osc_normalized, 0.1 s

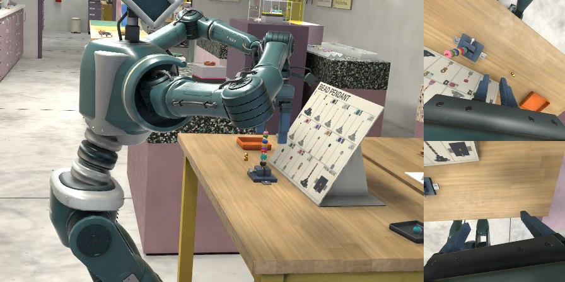R 297 -300 1054, 0 -1 -100, 0 -100 1, 110. L 442 78 1003, 0 0 -100, -14 99 0, 24. Base. Camera -395 -1645 1383, 36 90 -23, 93 -36 6

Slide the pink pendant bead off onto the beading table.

[0.000, 0.000, 0.000, 0.000, 0.000, 0.000, -1.00, -0.020, -0.109, 0.075, 0.003, 0.002, -0.119, 0.57, 0.000, 0.000, 0.000]
